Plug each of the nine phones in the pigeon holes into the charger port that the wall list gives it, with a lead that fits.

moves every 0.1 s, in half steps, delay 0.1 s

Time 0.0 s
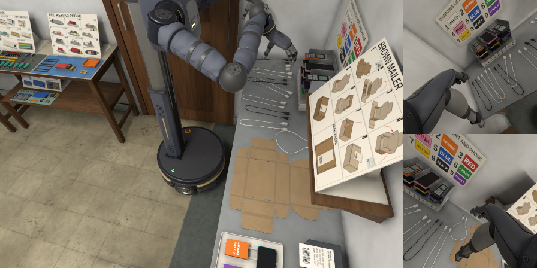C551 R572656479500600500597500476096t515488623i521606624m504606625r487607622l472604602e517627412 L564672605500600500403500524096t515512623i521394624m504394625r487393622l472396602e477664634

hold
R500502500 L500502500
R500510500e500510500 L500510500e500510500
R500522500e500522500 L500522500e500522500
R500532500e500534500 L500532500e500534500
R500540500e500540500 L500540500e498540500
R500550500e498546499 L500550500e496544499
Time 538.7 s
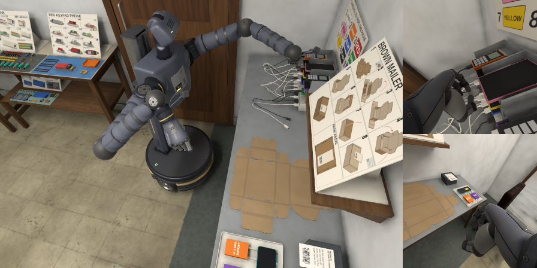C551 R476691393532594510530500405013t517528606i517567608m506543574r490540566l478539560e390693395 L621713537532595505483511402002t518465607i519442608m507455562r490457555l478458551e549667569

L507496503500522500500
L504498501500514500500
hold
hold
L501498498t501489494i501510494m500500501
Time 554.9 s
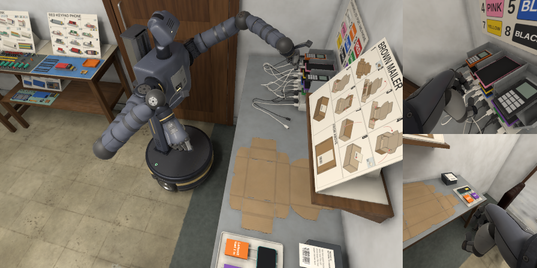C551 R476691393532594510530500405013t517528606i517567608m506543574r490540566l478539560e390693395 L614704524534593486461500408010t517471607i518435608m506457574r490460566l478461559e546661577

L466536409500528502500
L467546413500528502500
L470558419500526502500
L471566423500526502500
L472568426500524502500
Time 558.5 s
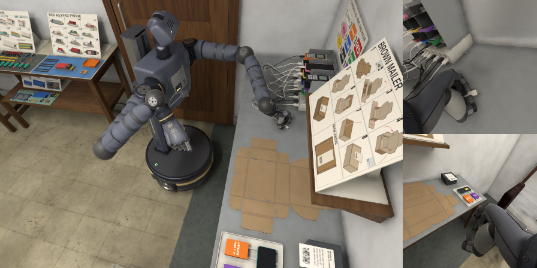C551 R476691393532594510530500405013t517528606i517567608m506543574r490540566l478539560e390693395 L597757467522594475423501436002t519466605i519443607m506457573r490460565l479461559e545688536

L500512502477502483500t501481490i503518489m500500497r500500497
L500512502477500483500m500500497r500500497l501500498e513510530
L500512500482500486500i503518489m500500497r500500497l500500498e512522524
L500508500488500491500m500500497r500500497l500500498e508518519
L502490500500500500500
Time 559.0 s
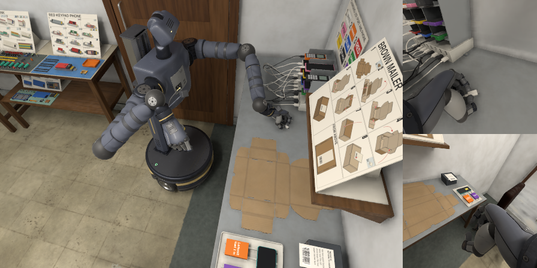C551 R476691393532594510530500405013t517528606i517567608m506543574r490540566l478539560e390693395 L597757466535584459423501436001t518466606i519442608m506457568r490460561l479461555e549689543

L501470498511500510500t502481489m500500497r500499497l500499498
L500452498513500513500t502483490i504517489m500500497l500499498
L498452500513502513500t502488493i503513492r500499498l500499498
L498472500508502508500t501492496i502509495m500499498r500499498l500499498
L500490500503500503500
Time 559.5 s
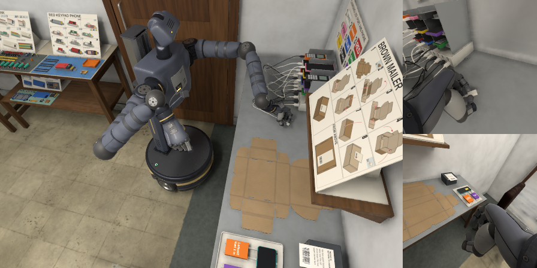C551 R476691393532594510530500405013t517528606i517567608m506543574r490540566l478539560e390693395 L597749466529589465423500436001t518466606i518443608m506456564r490459557l478460552e548685543

Lm500499499r499499499l500499499
Lr499498500
hold
hold
L502500501
hold
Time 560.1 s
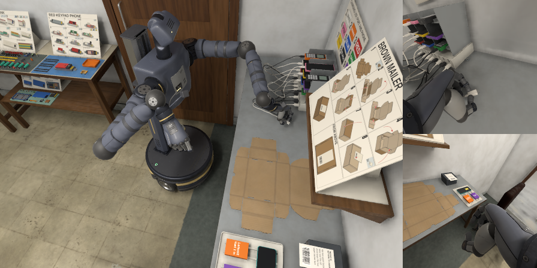C551 R476691393532594510530500405013t517528606i517567608m506543574r490540566l478539560e390693395 L597748466528590466423500436002t519466606i519443608m506455563r490457556l478458551e548684542

hold
hold
L493476516500494500500
L485448534500490500500
L481428550500486500500t501491495i502510494
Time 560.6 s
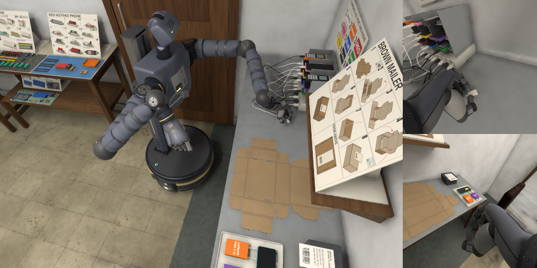C551 R476691393532594511530500405013t517528606i517567608m506543574r490540566l478539560e390693395 L596745469529590467425500434002t519466606i519443608m506455563r490457556l478458551e548683543

L479422560502482501500t501489494i502512493
L487424569503478503500t501487493i502513491
L497430575503474503500t501485492i501515490
L508444585503468503500t501483490i502516488
L517456589503466503500t502481488i504518487
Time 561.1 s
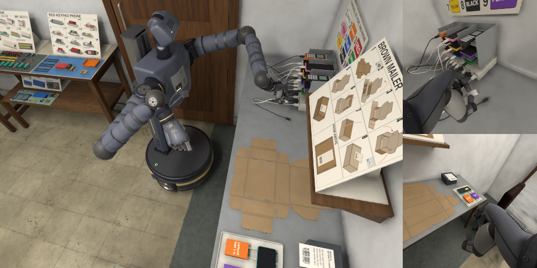C551 R476691393532594511530500405013t517528606i517567608m506543574r490540566l478539560e390693395 L593725487533591474439500421002t519466606i519443608m506455563r490457556l478458551e548671556

L524472585505464505500i503518487
L529482579507464504500
L533496570509464504500e499496504
L537506559509464504500t500485491i503514490r500500499e495492489
L549514542509470504500t500490494i502510493m500499499e497504472
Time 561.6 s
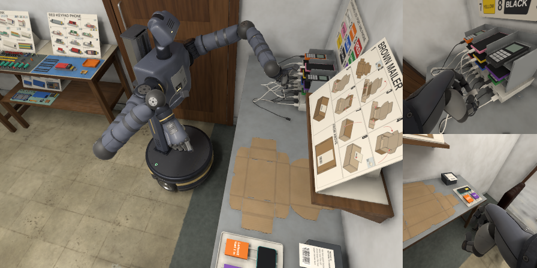C551 R476691393532594510530500405013t517528606i517567608m506543574r490540566l478539560e390693395 L601720509536593491468503405002t520466606i519443608m506455563r490457556l478458551e548668563

L560518529509476504500t499492496i501508495
L559520513507486503500t500491495i502509494
L549514499t500489494i502511493m500500501
L528506496t501487493i503513492
L510500498500500498500t500485491i503515490
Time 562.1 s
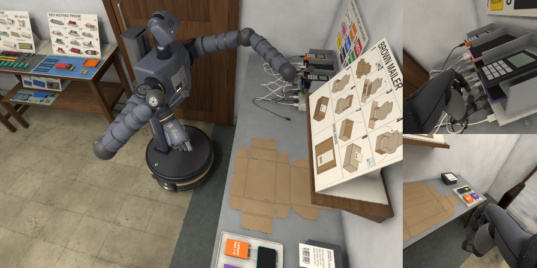C551 R476691393532594510530500405013t517528606i517567608m506543574r490540566l478539560e390693395 L615724514534594501482508402003t519466606i518443608m506454562r490457555l478458550e548672554

L500500500t500486492i503514491
Lt500490495i502510494m500500499
Lt500492496i501509495
hold
hold
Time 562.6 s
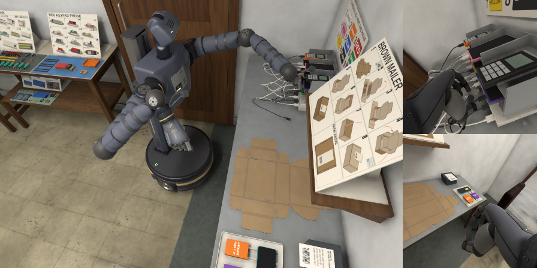C551 R476691393532594510530500405013t517528606i517567608m506543574r490540566l478539560e390693395 L615725514535594501482507402003t519466606i518443608m506454562r490457555l478458550e548673553

hold
L502500500
L506498499495504503500
L510498498490508509500
L510496500491506506500
L508498498
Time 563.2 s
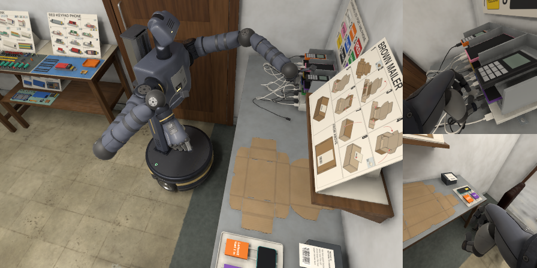C551 R476691393532594510530500405013t517528606i517567608m506543574r490540566l478539560e390693395 L616724513532595497479503402003t519466606i518443608m506454562r490457555l478458550e549673554

L503500497
hold
hold
L500500502
Lt500491495i502509494m500500501
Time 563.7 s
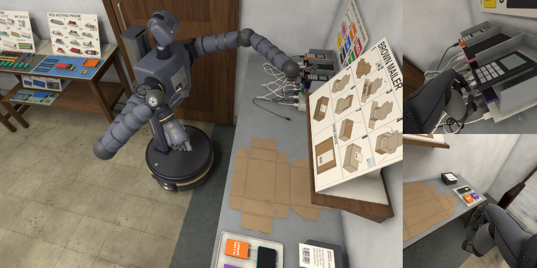C551 R476691393532594510530500405013t517528606i517567608m506543574r490540566l478539560e390693395 L617724513531595495478502402003t519466606i518443608m506454562r490457555l478458550e549673554

L502500501t500490495i502510494
hold
L504500499
hold
L506502499
L506502499t501488494i503512492
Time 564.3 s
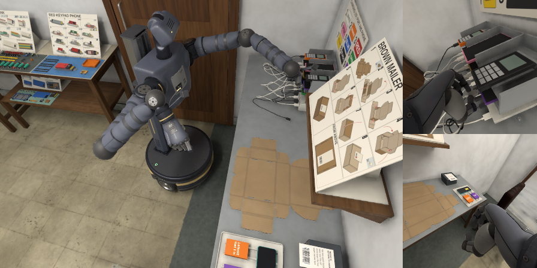C551 R476691393532594510530500405013t517528606i517567608m506543574r490540566l478539560e390693395 L618724513531595495479502402003t518466606i518443608m506454563r490457555l478458550e549673554

L505502497t501485492i503515490
L505500497t502483491i504516489
L507500496t502481489i504518487
L507502496t503479487i504520485
L507502496t504478486i505521484
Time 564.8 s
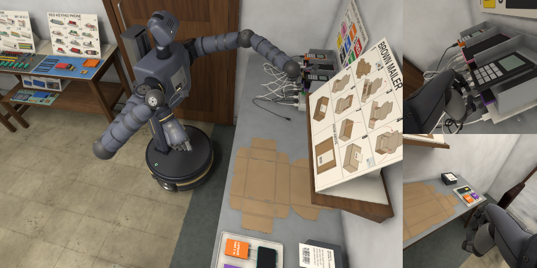C551 R476691393532594510530500405013t517528606i517567608m506543574r490540566l478539560e390693395 L618724513531595495479502402002t517466606i518442608m506454563r490457555l478458550e549674553

hold
hold
hold
L503500497500498500500
L501500498500494500500
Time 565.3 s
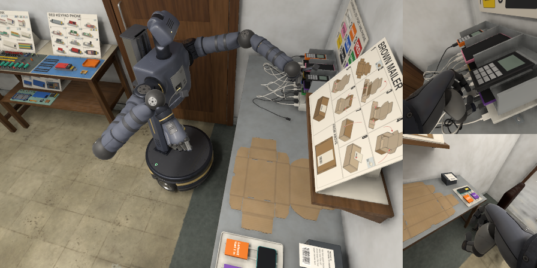C551 R476691393532594510530500405013t517528606i517567608m506543574r490540566l478539560e390693395 L619724512531595495479502402002t517465606i518442608m506454563r490457555l478458550e549674552

L501500498500492500500
L504500499500492500500
L506500499
hold
L507502496
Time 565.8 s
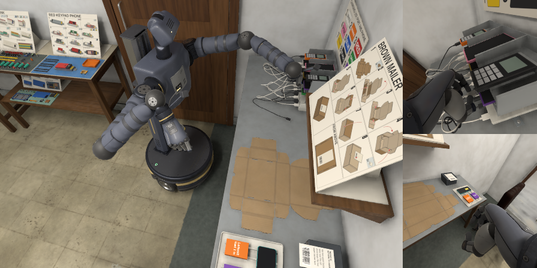C551 R476691393532594510530500405013t517528606i517567608m506543574r490540566l478539560e390693395 L618724512531595497484502401002t517465606i518443608m506454563r490457555l478458550e548675550

L509502496
L511502495
hold
hold
hold
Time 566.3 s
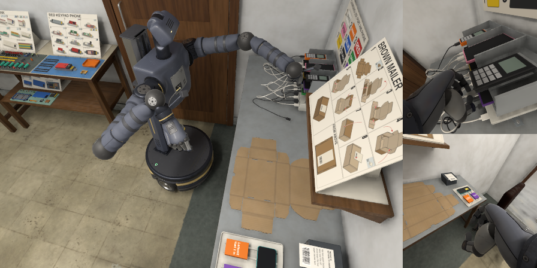C551 R476691393532594510530500405013t517528606i517567608m506543574r490540566l478539560e390693395 L619724512531595497485502401002t516465606i518442608m506454563r490457555l478458550e548675549

hold
hold
hold
hold
Lt506479487
hold
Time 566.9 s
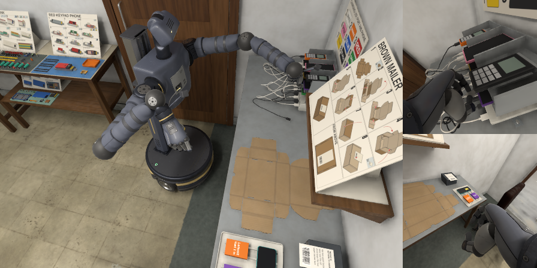C551 R476691393532594510530500405013t517528606i517567608m506543574r490540566l478539560e390693395 L619724512531595497485502401002t516465606i518442608m506454563r490457555l478458550e548675549

hold
L508502498
L510500498
L512502497
L512502497
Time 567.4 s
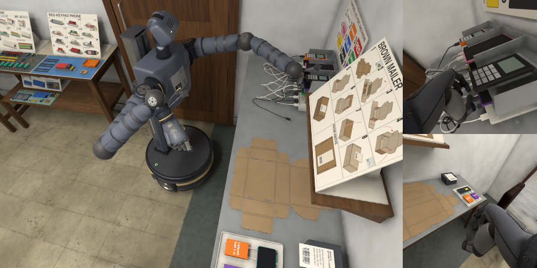C551 R476691393532594510530500405013t517528606i517567608m506543574r490540566l478539560e390693395 L619724512531595497484502401001t516465606i518443608m506454563r490457555l478458550e548676548

L512504497
L512504497
hold
L510504498
hold
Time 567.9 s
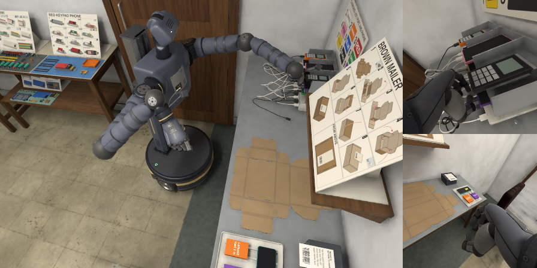C551 R476691393532594510530500405013t517528606i517567608m506543574r490540566l478539560e390693395 L620724512531595497484502401001t516465606i518443608m506454563r490457555l478458550e548676547

hold
L508504498t507479487
L510504498
hold
L512504497
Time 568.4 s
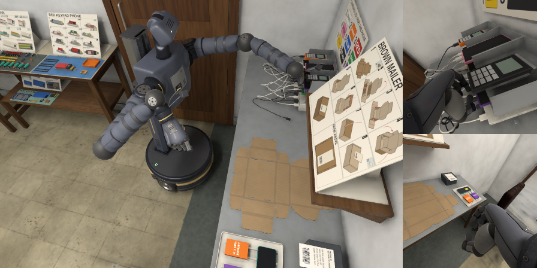C551 R476691393532594510530500405013t517528606i517567608m506543574r490540566l478539560e390693395 L620724512531595497484502401002t517465606i518442608m506454563r490457555l478458550e548676547

hold
hold
hold
Lt503489494i502512493
Lt500499500i500501500
Lt500502500i500499500
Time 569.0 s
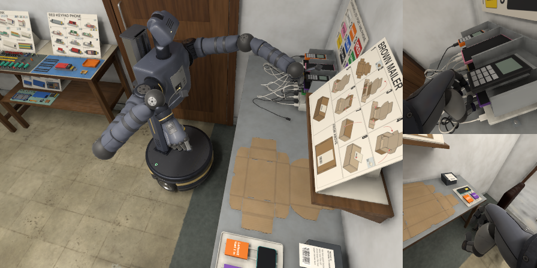C551 R476691393533594510530500405013t517528606i517567608m506543574r490540566l478539560e390693395 L621724512532595497484502401002t517465606i518442608m506454563r490457555l478458550e548676547

Lt501503501i500497500
Lt501504500i500496499
Lt500504500
Lt500502500
Li499498500m500501504r500501502l500501501
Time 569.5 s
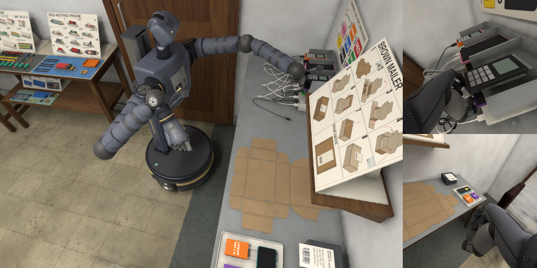C551 R476691393532594510530500405013t517528606i517567608m506543574r490540566l478539560e390693395 L622725511531595497484502401009t517470606i518438608m506454563r490457555l478458550e548677546

R502500501 L499500502m500502507r500502506l501502505
L495500503i500499500m500502507r500501504l501501504
R498500500 L493498504m500501507r500501507l501501506
L490498502
L488492503r500501505l500501504
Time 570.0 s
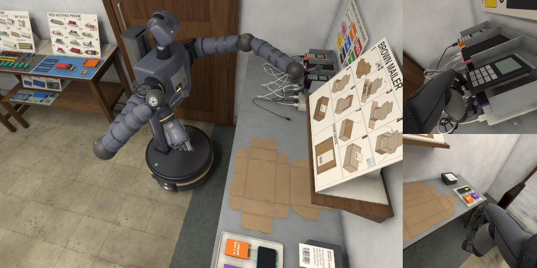C551 R476691393532594510530500405013t517528606i517567608m506543574r490540566l478539560e390693395 L621725512531595497484502401009t517470606i518436608m506457572r490459563l479460556e548676547

L482478504m500499502r500500502
L474464496500504500500r500500501
L462452478500510500500m500500501
L456462455498518500500
L458488428498526499500
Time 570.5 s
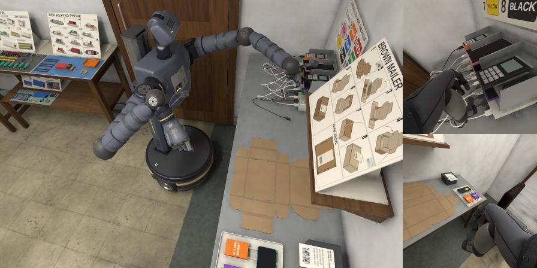C551 R476691393532594510530500405013t517528606i517567608m506543574r490540566l478539560e390693395 L614716509532595495479502402009t517470606i518436608m506456574r490459566l478461559e547670552

L461516415497530497500
L463536414497532497500
L467554430497528495500
L471574447494524493500
L475588465494520491500
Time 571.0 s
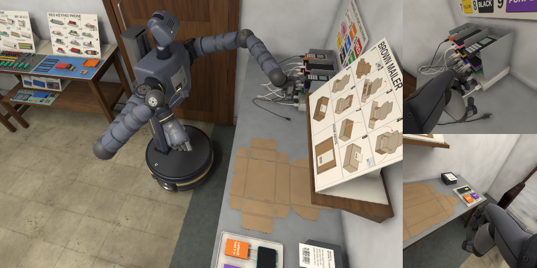C551 R476691393532594510530500405013t517528606i517567608m506543574r490540566l478539560e390693395 L603725488532593484454501411009t517470606i518436608m506457574r490459566l478461559e546670547

L480594476494516491500
L484588483494512493500
L487570487495510495500
L492544492497508497500
L497518497
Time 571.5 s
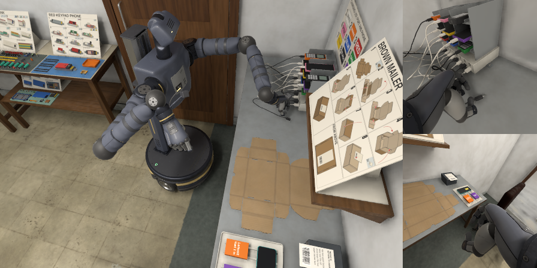C551 R476691393532594510530500405013t517528606i517567608m506543574r490540566l478539560e390693395 L599746482536590475443500418009t517470606i518436608m506457574r490459566l478461559e548679547

L498504500
hold
hold
L513522493500492500500
L522544487500484500500
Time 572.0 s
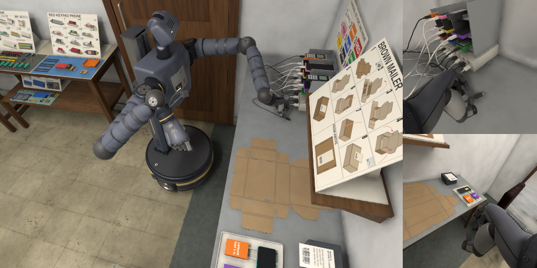C551 R476691393532594510530500405013t517528606i517567608m506543574r490540566l478539560e390693395 L599748482536590475443500418009t517470606i518436608m506457574r490459566l478461559e549681547

L516550488500488500500
L509540496500494498500
L502522501
hold
L500506500t500500501
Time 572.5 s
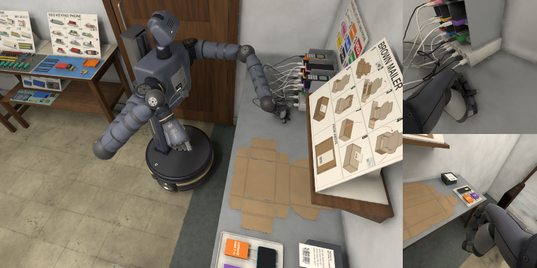C551 R476691393532594510530500405013t517528606i517567608m506543574r490540566l478539560e390693395 L602757480538590477450500414008t518470606i518436607m506457574r490459566l478461559e547688540

hold
R502500500 Lt500496501i500504501
L500506500502500500500
L500506500504500499500t500496500i500505500
L500506500504500499500i500505500
Lt499498500i500505500
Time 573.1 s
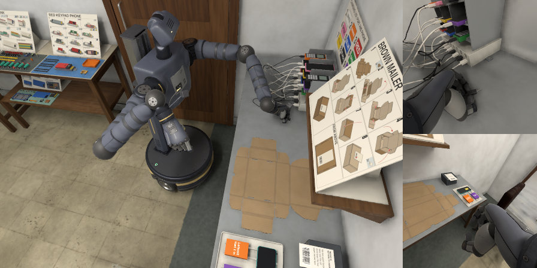C551 R476691393532594510530500405013t517528606i517567608m506543574r490540566l478539560e390693395 L602757480539590479450502414003t518466606i518440608m506457574r490459566l478461559e547689539

Li501505500
Lt500499499i501503498
Lt501492495i502509494m500500498r500500498l501499498
L500502500t501484491i503515490m500500497r500500497
L500484500t501482490i503516489m500500497l501499497
L500462500499500502500t502481489i504518488m500500497r500500497
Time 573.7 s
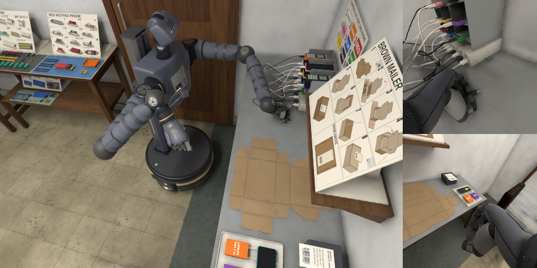C551 R476691393532594510530500405013t517528606i517567608m506543574r490540566l478539560e390693395 L602757480539590479450502413000t519465605i519444607m506457572r490459564l479460558e547689539

L500452500t501485492i503515491m500500497r500500497l500500498
L500458502496500501500t501489495i502511494m500500497l500500498
L500474500498500500500t500491496i502509495m500500497r500500497l500500498
Lm500500497l500499498
Lm500500497r500499497l500499498
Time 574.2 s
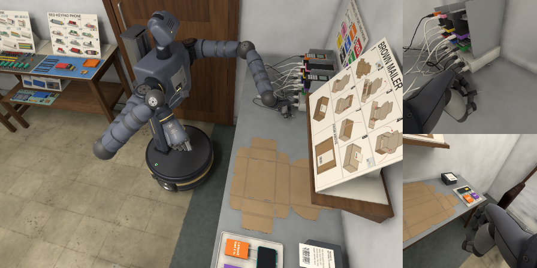C551 R476691393532594510530500405013t517528606i517567608m506543574r490540566l478539560e390693395 L602748480538590478450500413000t518464606i519444608m506457568r490459560l479460554e547683541

hold
L499494502m500499497r500499498l500499498
L493468506500498500500
L488438511500496502500
L483414516500494502500m500499499r500499499
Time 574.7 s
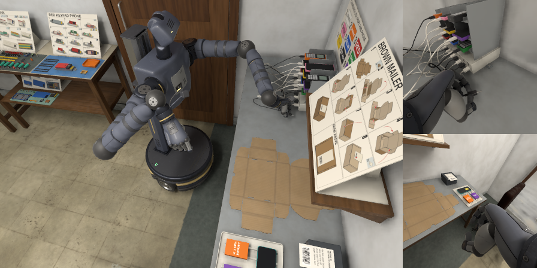C551 R476691393532594510530500405013t517528606i517567608m506543574r490540566l478539560e390693395 L602745480538590478450500413000t518464606i519444608m506456563r490458557l478458551e547682542

L483400523500492502500
L486400536500490502500t501490495i501510494e491438533
L490408552500488502500t502488494i502512493
L498420570501484504500t502486492i503513491
L507434583501480504500t502484491i504515490
